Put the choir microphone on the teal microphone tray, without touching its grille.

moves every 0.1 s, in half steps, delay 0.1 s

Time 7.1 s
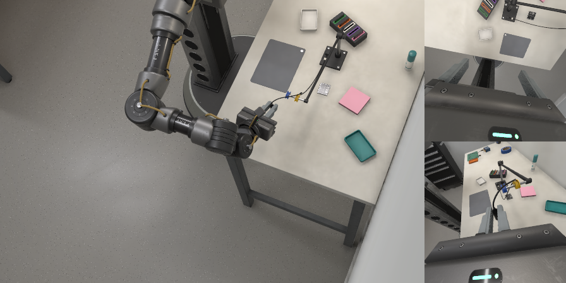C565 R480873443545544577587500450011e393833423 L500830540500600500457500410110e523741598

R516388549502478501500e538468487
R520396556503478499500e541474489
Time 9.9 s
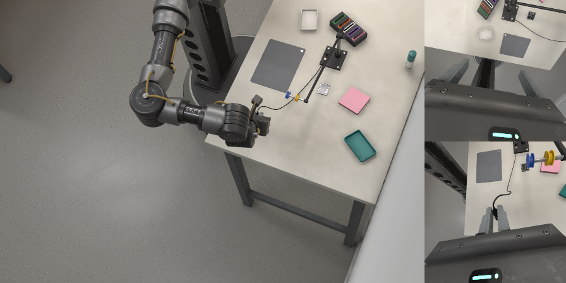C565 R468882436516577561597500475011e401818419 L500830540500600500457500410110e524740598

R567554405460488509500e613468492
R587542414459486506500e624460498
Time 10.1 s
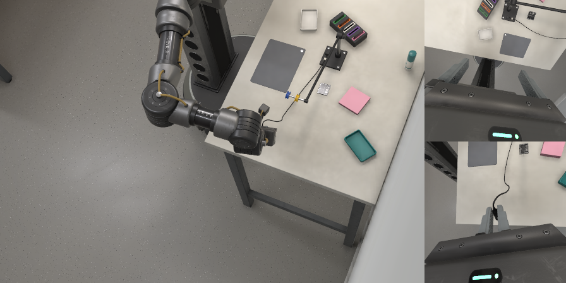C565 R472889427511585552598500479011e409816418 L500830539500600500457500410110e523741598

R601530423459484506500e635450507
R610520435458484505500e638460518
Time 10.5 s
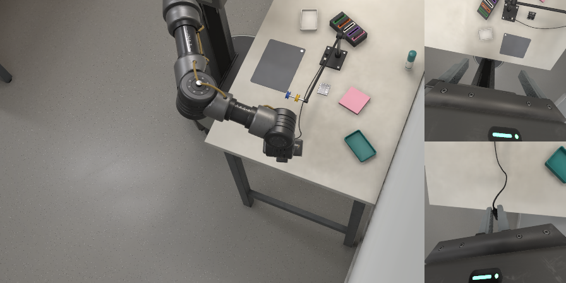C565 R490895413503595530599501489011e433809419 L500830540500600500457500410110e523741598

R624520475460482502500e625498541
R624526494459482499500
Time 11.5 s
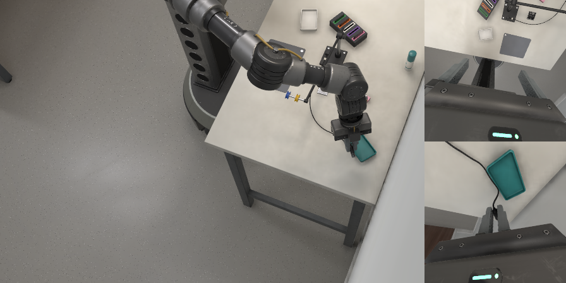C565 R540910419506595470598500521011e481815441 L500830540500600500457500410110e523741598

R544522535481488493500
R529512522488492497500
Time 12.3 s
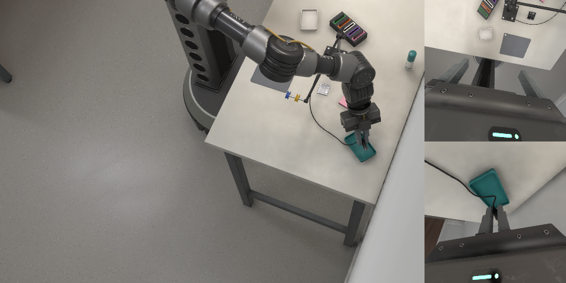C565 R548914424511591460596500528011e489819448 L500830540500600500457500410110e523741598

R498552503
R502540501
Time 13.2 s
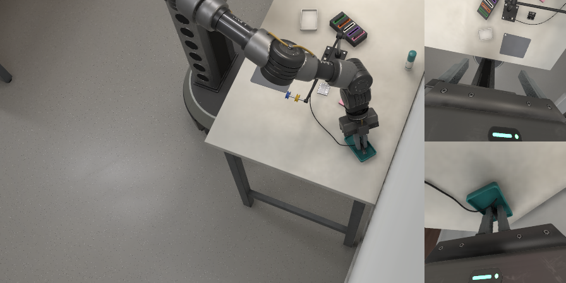C565 R548924425512591459596500528011e489826450 L500830540500600500457500410110e523741598

hold
hold
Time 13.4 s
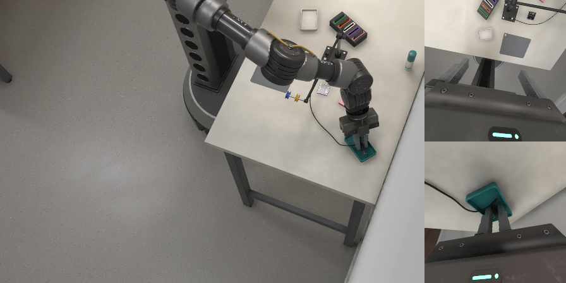C565 R548924425512591459596500528021e490826450 L500830540500600500457500410110e523741598

R500498500
R499486502
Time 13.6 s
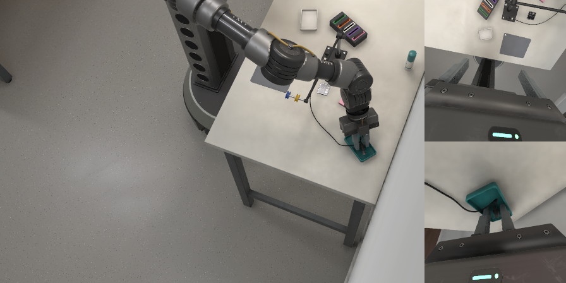C565 R548924425512591459596500528022e490826450 L500830540500600500457500410110e523741598

R498468503
R496440511
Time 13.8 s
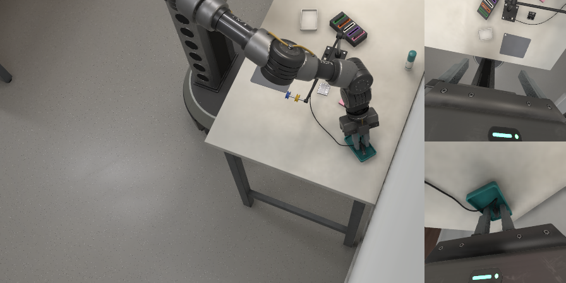C565 R548923425512591459596500528022e489826450 L500830540500600500457500410110e523741598

R492420521500500500540
R489406535500500500540
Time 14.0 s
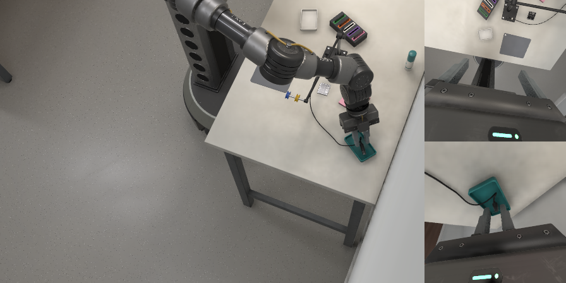C565 R548917426512590459596499528022e489822449 L500830539500600500457500410110e523741598

R486404547500500500540
R485414549500500500540
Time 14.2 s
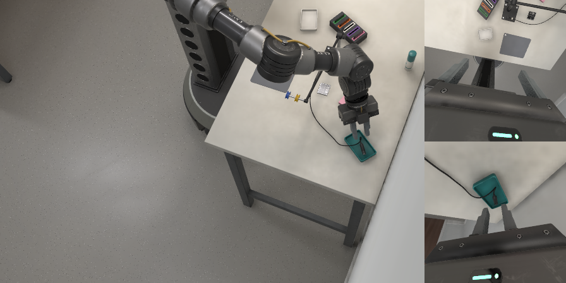C565 R547908430513590459596499528035e487816447 L500830540500600500457500410110e523741598

R488432544500500500540
R491462527501500503540
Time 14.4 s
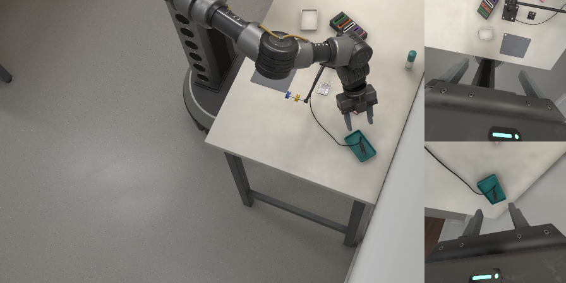C565 R545900434513590459596499528063e486810446 L500830540500600500457500410110e523741598

R497484512501500503539
hold
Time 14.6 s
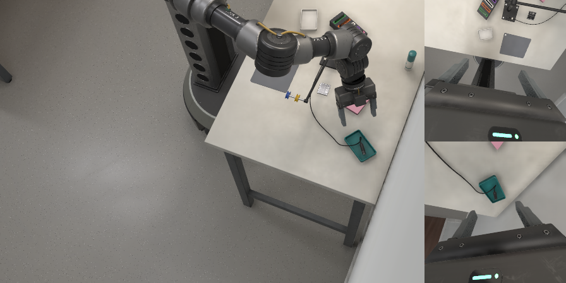C565 R545897437513590459596499528092e486807446 L500830540500600500457500410110e523741598

R500500500
hold
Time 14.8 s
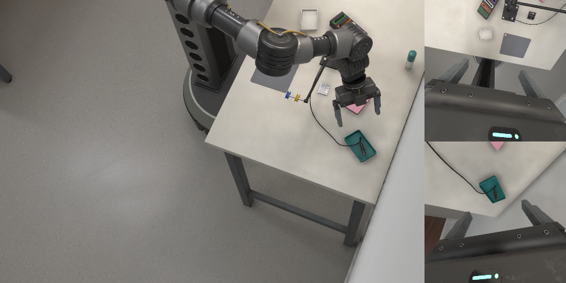C565 R545897437512591459596500528110e486807446 L500830540500600500457500410110e523741598

hold
hold
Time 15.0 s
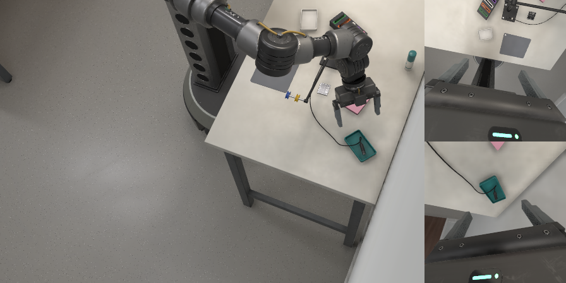C565 R545897437512591459596500528110e486807446 L500830540500600500457500410110e523741598

hold
hold
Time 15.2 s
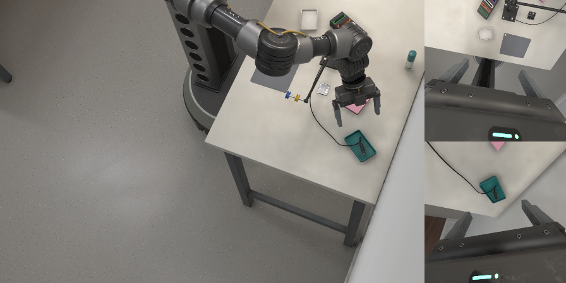C565 R545896437512591459596500528110e486807446 L500830540500600500457500410110e523741598

hold
hold
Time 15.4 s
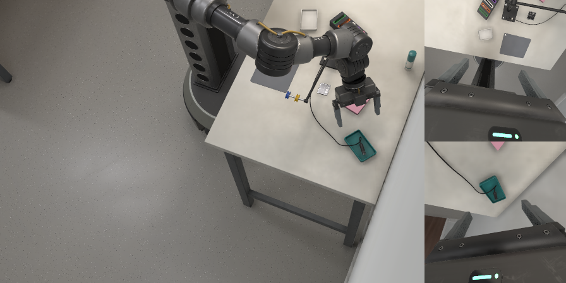C565 R545897437512591459596500528110e486807446 L500830540500600500457500410110e523741598

hold
hold
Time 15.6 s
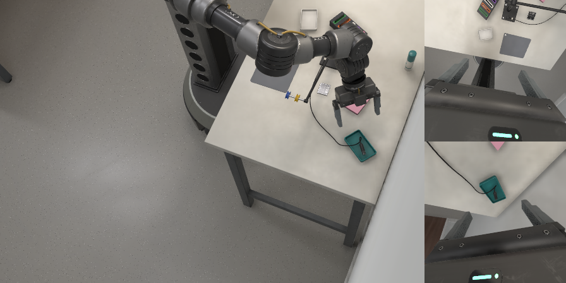C565 R545897437512591459596500528110e486807446 L500830540500600500457500410110e523741598

hold
hold
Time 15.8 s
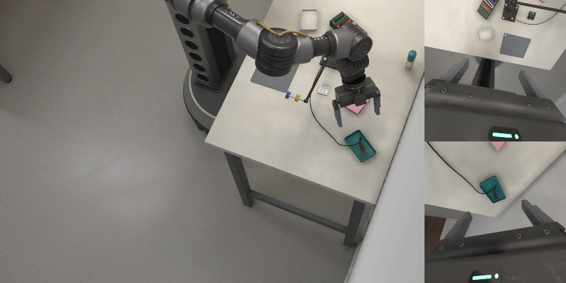C565 R545897437512591459596500528110e486807446 L500830540500600500457500410110e523741598

hold
hold
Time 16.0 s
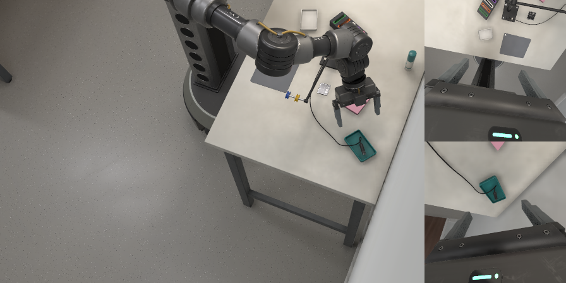C565 R545897437512591459596500528110e486807446 L500830540500600500457500410110e523741598

done
